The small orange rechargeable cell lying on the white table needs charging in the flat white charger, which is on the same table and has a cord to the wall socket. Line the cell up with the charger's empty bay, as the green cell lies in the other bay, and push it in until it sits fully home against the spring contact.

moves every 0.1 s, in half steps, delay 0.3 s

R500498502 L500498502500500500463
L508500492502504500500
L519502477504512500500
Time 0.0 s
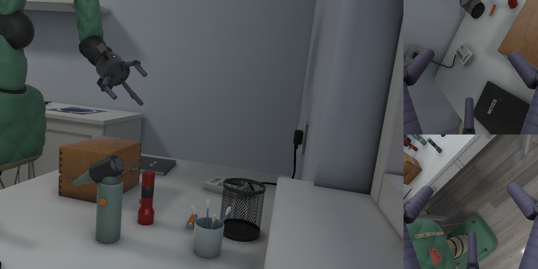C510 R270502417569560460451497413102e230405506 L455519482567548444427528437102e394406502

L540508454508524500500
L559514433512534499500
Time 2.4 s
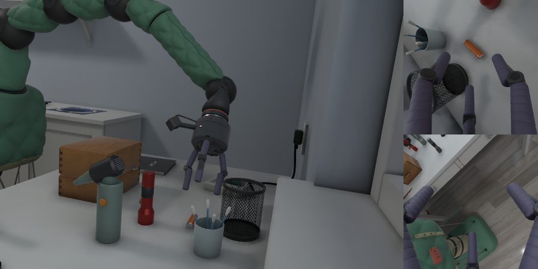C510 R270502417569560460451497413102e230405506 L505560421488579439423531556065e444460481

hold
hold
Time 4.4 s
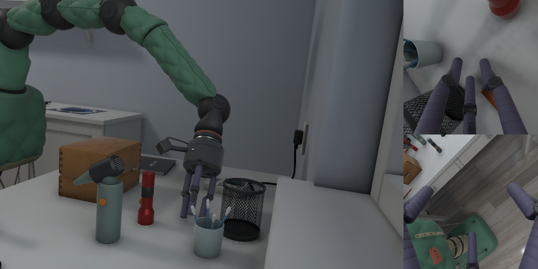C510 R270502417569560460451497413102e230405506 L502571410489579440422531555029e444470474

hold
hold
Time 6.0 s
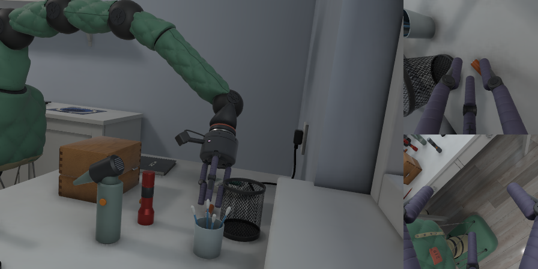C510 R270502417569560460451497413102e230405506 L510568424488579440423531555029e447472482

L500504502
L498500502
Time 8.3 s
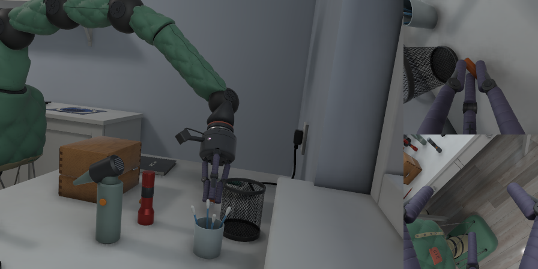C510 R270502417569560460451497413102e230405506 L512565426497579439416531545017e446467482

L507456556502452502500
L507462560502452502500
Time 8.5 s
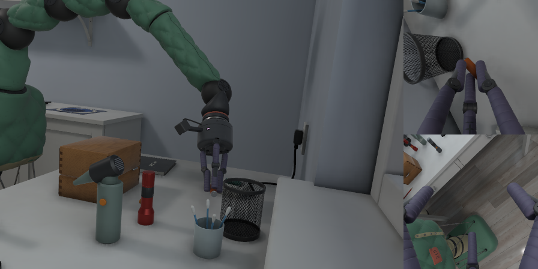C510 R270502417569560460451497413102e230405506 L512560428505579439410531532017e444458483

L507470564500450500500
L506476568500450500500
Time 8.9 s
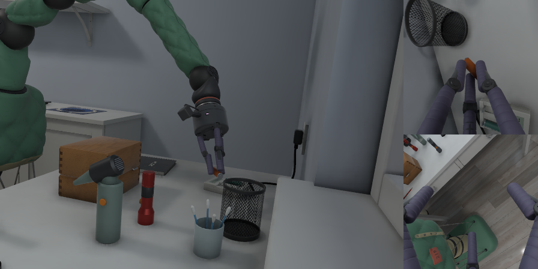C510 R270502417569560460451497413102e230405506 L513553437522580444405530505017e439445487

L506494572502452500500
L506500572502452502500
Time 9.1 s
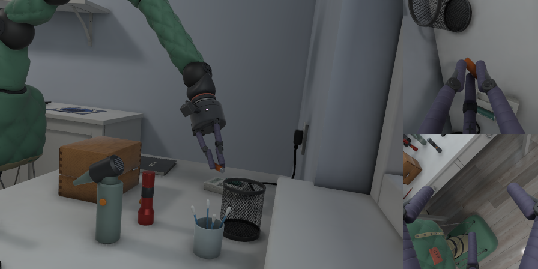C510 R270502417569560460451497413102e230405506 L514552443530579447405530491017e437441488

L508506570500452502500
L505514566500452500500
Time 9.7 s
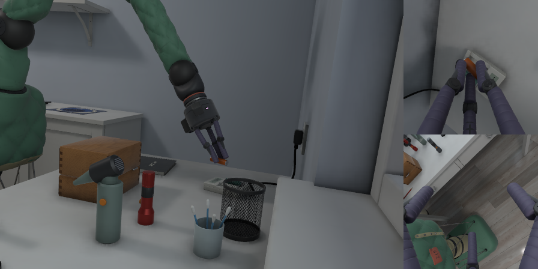C510 R270502417569560460451497413102e230405506 L516553460548580465417529453017e432436491

hold
hold
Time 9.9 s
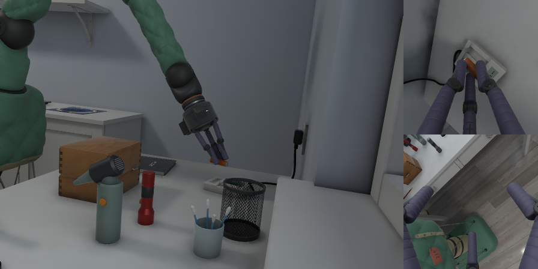C510 R270502417569560460451497413102e230405506 L516555463551581470422529445017e431437492

hold
hold
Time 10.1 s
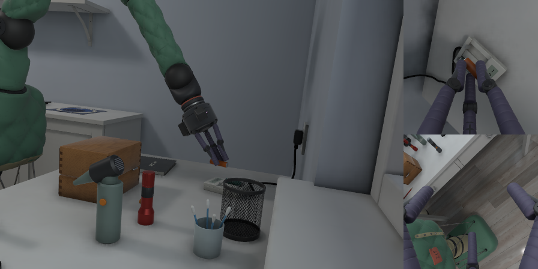C510 R270502417569560460451497413102e230405506 L516555464552581472423530444017e431438491

hold
L500498502
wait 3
L504498500498500498500
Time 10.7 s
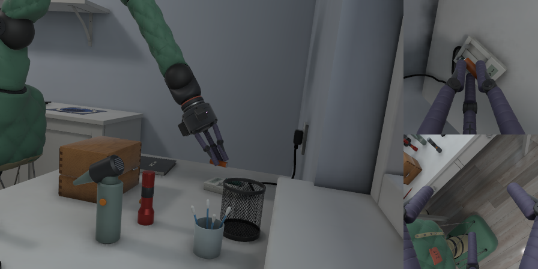C510 R270502417569560460451497413102e230405506 L516555464552581472423530444017e430438491

L510502495496502496500
L518510493496502492500
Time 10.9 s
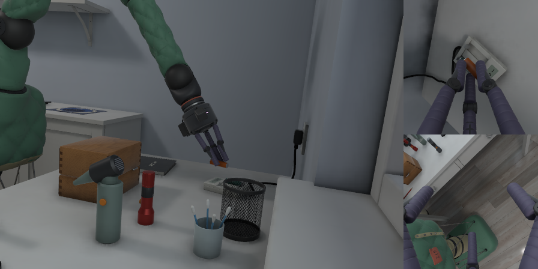C510 R270502417569560460451497413102e230405506 L516555464552581472423530444017e431438491

L524516491493502488500
L527520489493504486500
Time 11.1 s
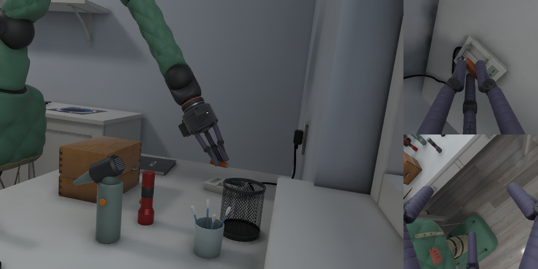C510 R270502417569560460451497413102e230405506 L517556464552580471423530443017e431438491

L525522489491504484500e500556504
L520522493491504484500e502552504
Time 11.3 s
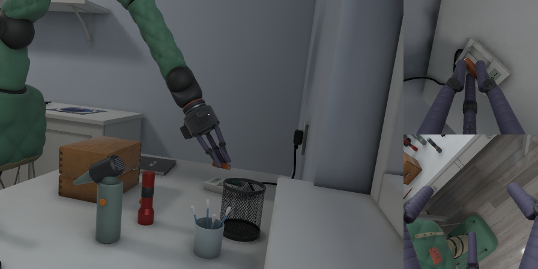C510 R270502417569560460451497413102e230405506 L519557463554579470423531444017e431441492

L514524495491504486500e498548506
L506520500495502490500
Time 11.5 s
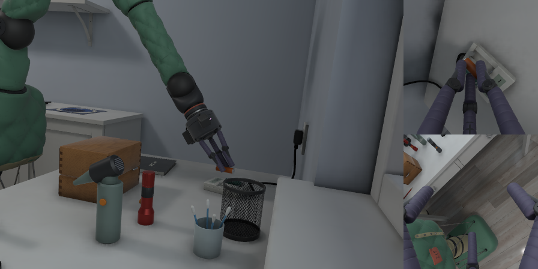C510 R270502417569560460451497413102e230405506 L521559462557576467424533444017e431445492

L502516500
L498512502
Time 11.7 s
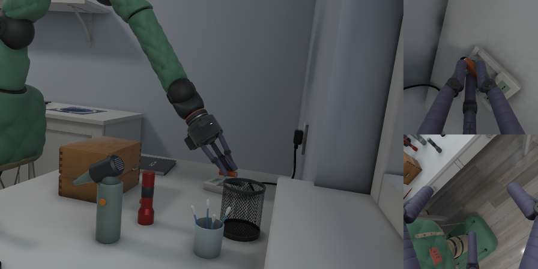C510 R270502417569560460451497413102e230405506 L523561461559572465425535444017e431449492

L496512502
L496510502
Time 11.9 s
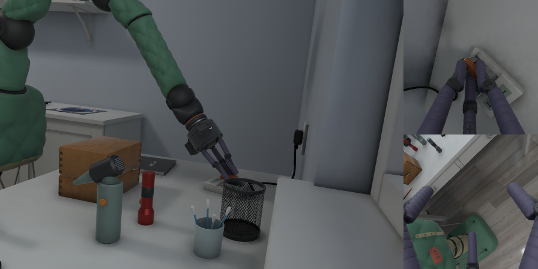C510 R270501417569560460451497413102e230406506 L523563461561570464425536444017e431453492

L498510502
L498508502
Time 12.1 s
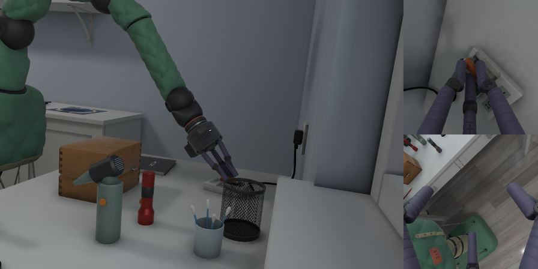C510 R270502417569560460451497413102e230406506 L523565461561570464426536444017e431455492

L498506502
hold
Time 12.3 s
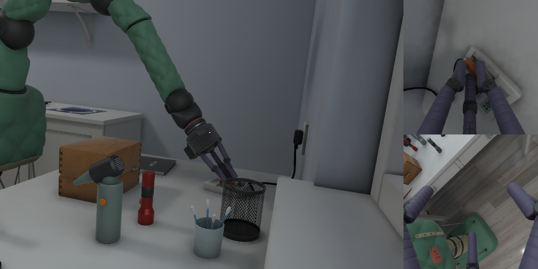C510 R270502417569560460451497413102e230406506 L523566461561570464425536444017e431456492

hold
hold
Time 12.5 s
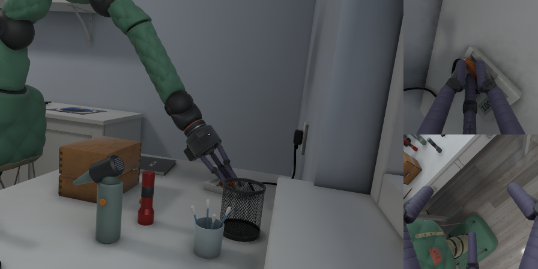C510 R270502417569560460451497413102e230406506 L523567461561570464426536444017e431457492

hold
hold
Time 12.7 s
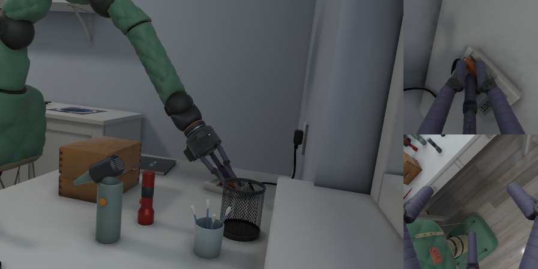C510 R270502417569560460451497413102e230406506 L523567461561570464426536444017e431457492

L498496502500500500510
L498496502500500500507
hold
L500496502
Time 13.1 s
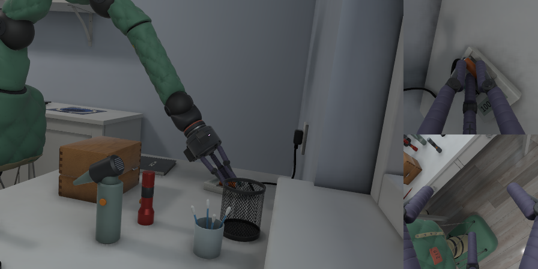C510 R270502417569560460451497413102e230406506 L523568461561570464426536444017e431457492

L500496502
L500488502
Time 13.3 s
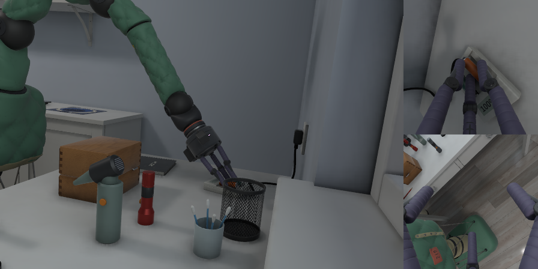C510 R270502417569560460451497413102e230406506 L523568461561570464426536444025e431457492

L500480502
L502476500
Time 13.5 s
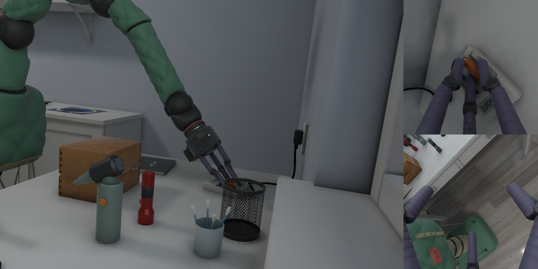C510 R270502417569560460451497413102e230406506 L523568461561570464426536444024e431457492

L506478498
L504484498
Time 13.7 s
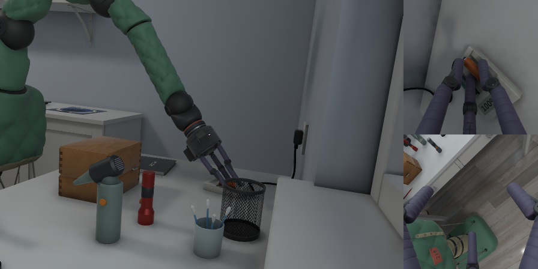C510 R270502417569560460451497413102e230406506 L523567461561570464425536444024e431457492

hold
hold
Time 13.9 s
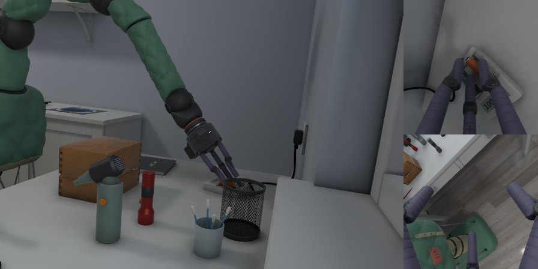C510 R270502417569560460451497413102e230406506 L523565461561570464426536444024e430456492

hold
hold
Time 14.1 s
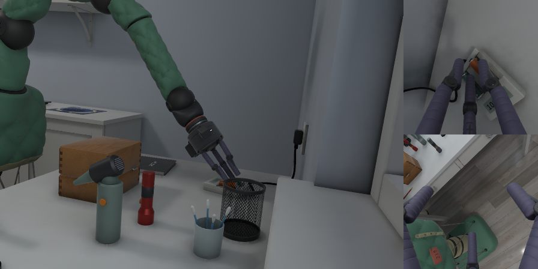C510 R270502417569560460451497413102e230406506 L524564460561570464426536444024e431455492

L500496502500500500476
hold
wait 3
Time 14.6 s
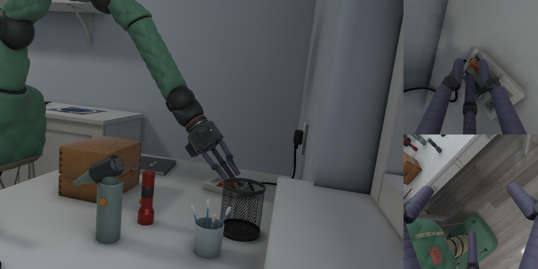C510 R270502417569560460451497413102e230406506 L524564460561570464426536444024e431455492

hold
hold
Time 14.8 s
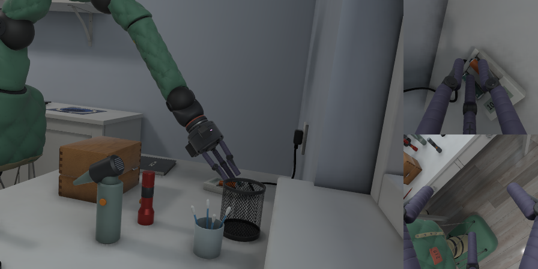C510 R270502417569560460451497413102e230406506 L524564460561570464425536444021e431455492

hold
hold
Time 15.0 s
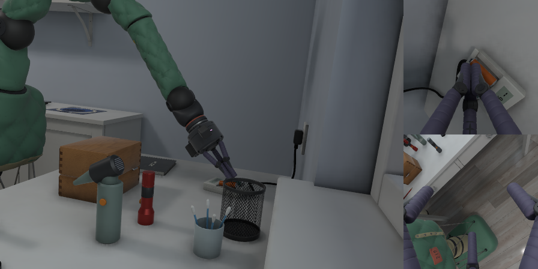C510 R270502417569560460451497413102e230406506 L524564460561570464425536444002e431455492

L498500502
L498506502
L498510502
L498510502
L498510502
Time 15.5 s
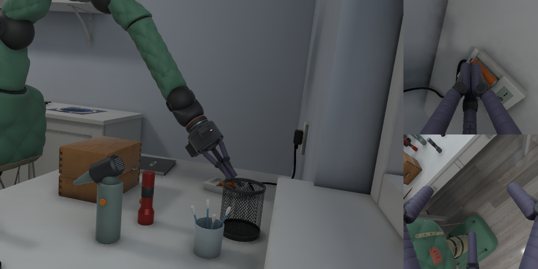C510 R270502417569560460451497413102e230406506 L524564460561570464426536444002e431455492

L498510502
L498514502
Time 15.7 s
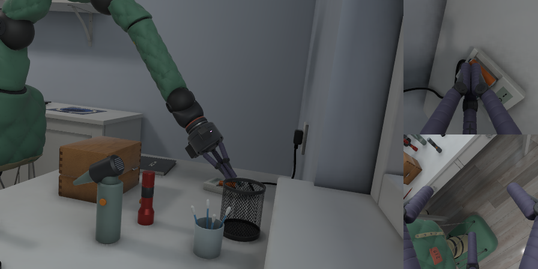C510 R270502417569560460451497413102e230406506 L524565460561570464426536444002e431456492

L500510502
L498510502
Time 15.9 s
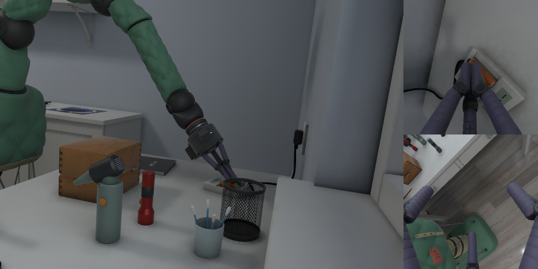C510 R270502417569560460451497413102e230406506 L524566460562570464426536444002e431456492

hold
hold
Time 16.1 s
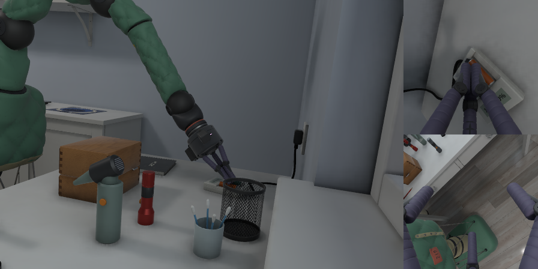C510 R270502417569560460451497413102e230406506 L524567460562570464426536444002e431457492

L496490502500500502540
L492470502502500506540
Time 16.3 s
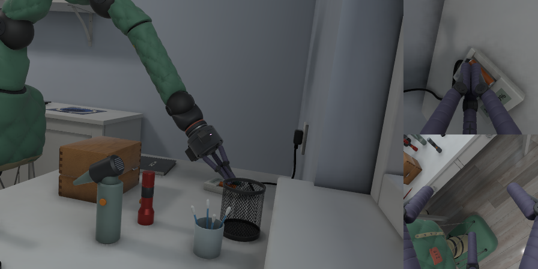C510 R269502417569560460451497413102e230406506 L524567460562570463426537444002e431458492

L482440507505500512540
L472414509509500518540
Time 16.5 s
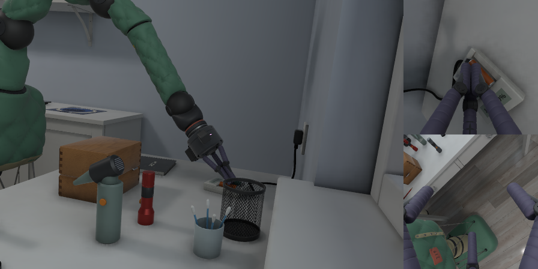C510 R270502417569560460451497413102e230406506 L524567460562570463426537444002e431458492

L455408516513500523540
L443416519515500525540
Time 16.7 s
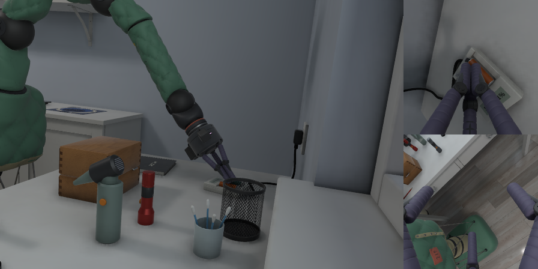C510 R270502417569561460451497413102e230406506 L524565461560571464425535444002e431456492

L441434521515500523540
L445450519513500519540
